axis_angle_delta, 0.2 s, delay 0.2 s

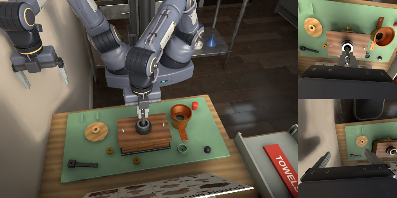R 412 -393 276, 0 0 -100, 0 100 0, 110. L 512 -96 173, 0 0 -100, 0 100 0, 11. Base. Camera 977 -151 758, -67 11 -74, 17 99 0

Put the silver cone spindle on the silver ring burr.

left position: 0.0 0.0 -0.3; rotation: 0.08 0.15 -0.98 0.5; gripper: 2.8
base: 0.0 0.0 0.0
